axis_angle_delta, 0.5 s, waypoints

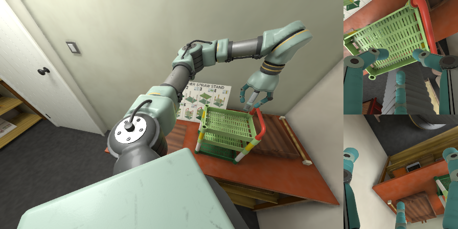R 430 -141 321, 0 0 -100, 0 100 0, 142, tips 0 -82 147, 71 41 147, -71 41 147. L 512 298 372, 2 0 -100, 84 -55 1, 47, tips 0 31 147, 27 -16 147, -27 -16 147. Base. Head 67 46. Camera 58 75 699, 26 65 -71, 92 -38 0

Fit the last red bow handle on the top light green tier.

right position: 0.0 0.1 0.0; rotation: -0.76 0.65 0.04 0.1
left position: -15.1 15.5 -7.1; rotation: -0.01 0.02 1.00 28.7; gripper: 4.6; thumb: 0.0 0.1 0.1; index: 0.0 0.0 0.0; middle: 0.0 0.0 0.0
base: 0.0 0.0 0.0
head: -0.2 0.0
